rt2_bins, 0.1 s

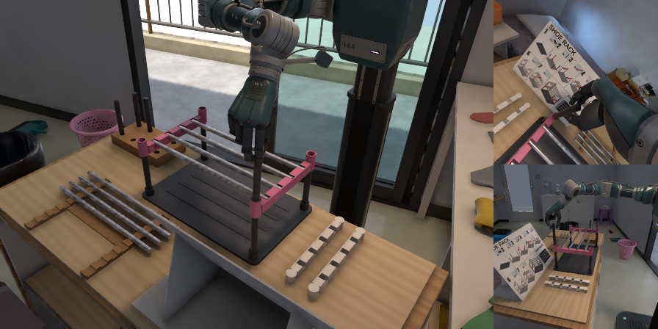R 643 64 1090, 0 0 -100, 96 28 0, 17, tips 15 30 125, 24 63 126, 6 62 126, -10 40 63, -22 39 57. Base. Camera 1190 453 1536, -65 -50 -58, -62 79 2

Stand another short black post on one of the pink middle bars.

0 128 128 128 128 128 128 154 128 126 128 128 130 128 128 130 128 128 128 128 128 128 128 128 128 128
